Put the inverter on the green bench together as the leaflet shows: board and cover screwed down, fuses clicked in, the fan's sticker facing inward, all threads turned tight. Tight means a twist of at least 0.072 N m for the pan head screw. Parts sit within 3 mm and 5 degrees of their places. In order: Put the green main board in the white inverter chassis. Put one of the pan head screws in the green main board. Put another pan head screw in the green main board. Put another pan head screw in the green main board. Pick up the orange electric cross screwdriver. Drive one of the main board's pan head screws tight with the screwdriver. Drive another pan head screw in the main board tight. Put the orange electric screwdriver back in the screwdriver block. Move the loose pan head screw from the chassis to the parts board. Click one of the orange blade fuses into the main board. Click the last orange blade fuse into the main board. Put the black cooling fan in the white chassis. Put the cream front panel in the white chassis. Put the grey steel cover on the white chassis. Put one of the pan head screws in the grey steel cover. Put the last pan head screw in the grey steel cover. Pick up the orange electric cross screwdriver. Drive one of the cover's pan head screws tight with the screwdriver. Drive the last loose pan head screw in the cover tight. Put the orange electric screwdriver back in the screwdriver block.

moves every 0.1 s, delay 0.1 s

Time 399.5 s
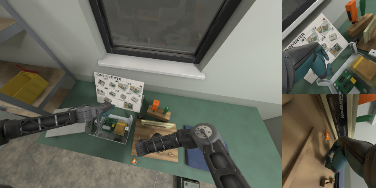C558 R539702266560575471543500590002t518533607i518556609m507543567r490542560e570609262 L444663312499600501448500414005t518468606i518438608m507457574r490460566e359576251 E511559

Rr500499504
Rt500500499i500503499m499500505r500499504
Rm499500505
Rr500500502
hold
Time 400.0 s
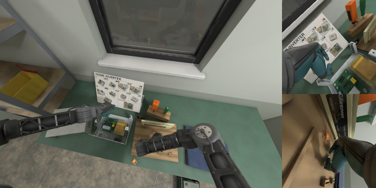C558 R539702266560575471543500590008t518531607i518564608m506543573r490540565e569609262 L444663312499600501448500414005t518468606i518438608m507457574r490460566e359576251 E511559

Ri500499500
hold
Li500500501
Lt500504505i498495507
Lt500516515i497481516
Lt501531517i497466515
Lt498535511i499465507
Lt499528502i501479500
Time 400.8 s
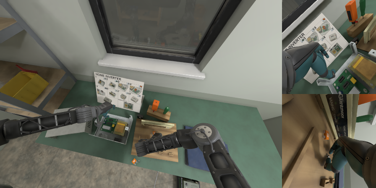C558 R539702266560575471543500590008t518530607i518563608m506543574r490540566e570609262 L444663312499600501448500414043t518491623i514410625m507457574r490460566e359576251 E511559

Lt497514498i501490498
Lt498506498
hold
Lt500501500
hold
hold
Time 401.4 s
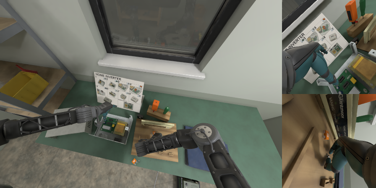C558 R539702266560575471543500590008t518530607i518563608m506543574r490540566e570609262 L444663312499600501448500414072t515512623i515394624m507457574r490460566e359576251 E511559

hold
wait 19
R500495500 Lt500492501i500508502
R500489500 Lt500484501i500517502
R500478500 Lt500485501i500516501
R501468500 L502500499t500488500i500512500
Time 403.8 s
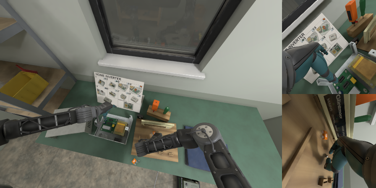C558 R539700266560575471543500590008t518530607i518563608m506543574r490540566e570607263 L444663312499600501448500414059t515504624i515403626m507457574r490460566e359576251 E511559

R504460502e514476508 L511501496500497499500t500488500i500511500
R510459505e517472508 L523502491500493497500t500488500i500510500m500500499r500500499
R524467513 L536502485500489495500t500495500i500503500m499500500r499500500
R537479519 L545502482499486494500t500492499i500508499r500500499
R545485523 L550503480499485494500t501479496i502522496m500500497r500500498
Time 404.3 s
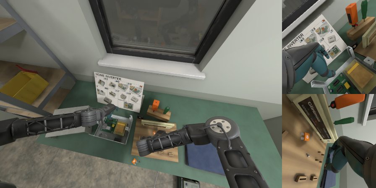C558 R544681268560575472543500590008t518530607i518563608m506543574r490540566e580595265 L453663308503600501457502410032t515486624i515420625m506457574r490460565e362580256 E511559

R546487524 L550504480500485494500t500497500i500505500m501500500r501500500e534527536
R546487524 L549503480500485494500t499507501i499492501r500500501
R546487524e530472488 L549503480499484494500t499513502m500500502
R546487523 L549504479499484494500
R545486524 L549504480500485494500
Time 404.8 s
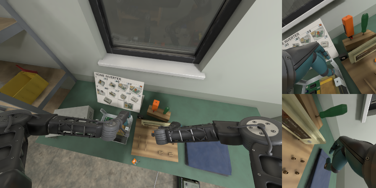C558 R568674281560575471543500590008t518530607i518563608m506543574r490540566e598580260 L480665298515599502484504401029t515483624i515423625m507457574r490460566e380595274 E511559

R545487523e529484479 L549504479500485494500e555536516
R545487524e530492474 L549504480499485494500e559533512
R546487524e531500470 L549504480499485494500e560532505
R545487523e529506468 L549504480500485494500e560532498
R538489518e520503476 L549503479500485494500e560530492
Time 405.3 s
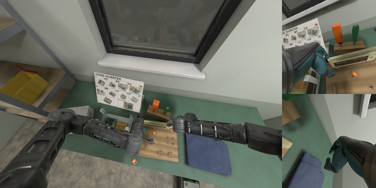C558 R592666294560575471544500590008t518530607i518563608m506543574r490540566e614573248 L507667287525597506513503401032t515486625i515421625m506457574r490460566e410614281 E511559

R528492514 L546505480500486495500e556526487
R514496508 L531512487500488495500e538519486
R505499503 L514518494500491496500
L502514498500495498500
hold
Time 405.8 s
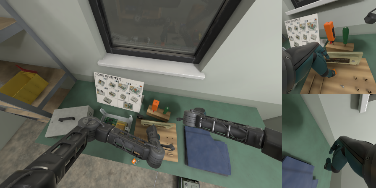C558 R605663300560575471543500590008t518530607i518563608m506543574r490540566e620573241 L526672279531594513536500407032t515486625i515421625m506457574r490460566e433626275 E511559

hold
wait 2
L500500500
hold
hold
L501519502
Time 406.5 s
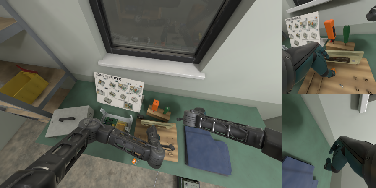C558 R605663300560575471543500590008t518530607i518563608m506543574r490540566e620573241 L526674279532594513537500407032t515486625i515421625m506457574r490460566e434627274 E511559

L501539503
L501548503e500508491
L501543503e502506493
L500527503
hold
